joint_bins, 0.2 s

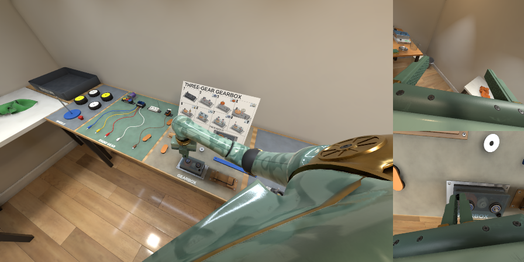R joints 29 19 -34 94 79 -131 -60, 434 -176 62, -1 1 -100, -61 -79 -1, 6. L joints 67 24 43 139 109 121 -59, 222 635 609, 32 95 -7, 91 -28 29, 110. Torso joints 427. Base. Head -31 48. Camera 106 -40 640, 57 -34 -75, -52 -85 0

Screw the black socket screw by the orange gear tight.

124 122 136 128 124 122 211 0 128 128 128 128 128 128 128 255 128 128 128 128 128 128
